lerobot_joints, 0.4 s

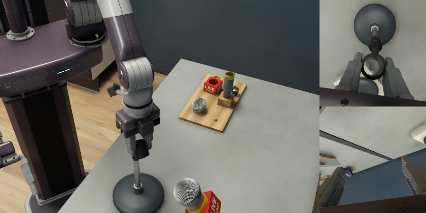R joints -1 23 24 122 -2 -35 1, 511 -175 229, 72 4 -69, -5 100 0, 94. L joints -5 32 20 81 1 46 8, 513 145 237, 1 -1 -100, -7 100 -1, 36. Torso joints 853. Base. Camera 1093 -115 921, -66 36 -66, 48 88 0
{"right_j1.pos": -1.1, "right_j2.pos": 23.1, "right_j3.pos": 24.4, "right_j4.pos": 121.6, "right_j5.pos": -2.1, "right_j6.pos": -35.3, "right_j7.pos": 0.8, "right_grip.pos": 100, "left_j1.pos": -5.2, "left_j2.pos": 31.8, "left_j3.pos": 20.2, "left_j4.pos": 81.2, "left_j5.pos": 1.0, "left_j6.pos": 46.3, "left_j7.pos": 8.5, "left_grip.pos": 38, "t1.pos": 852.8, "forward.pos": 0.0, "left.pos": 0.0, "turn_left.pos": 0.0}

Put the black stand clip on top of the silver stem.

{"right_j1.pos": -1.2, "right_j2.pos": 23.0, "right_j3.pos": 24.5, "right_j4.pos": 121.6, "right_j5.pos": -2.1, "right_j6.pos": -35.3, "right_j7.pos": 0.7, "right_grip.pos": 100, "left_j1.pos": -5.2, "left_j2.pos": 31.5, "left_j3.pos": 20.5, "left_j4.pos": 81.6, "left_j5.pos": 1.0, "left_j6.pos": 45.9, "left_j7.pos": 8.4, "left_grip.pos": 8, "t1.pos": 853.0, "forward.pos": 0.0, "left.pos": 0.0, "turn_left.pos": 0.0}
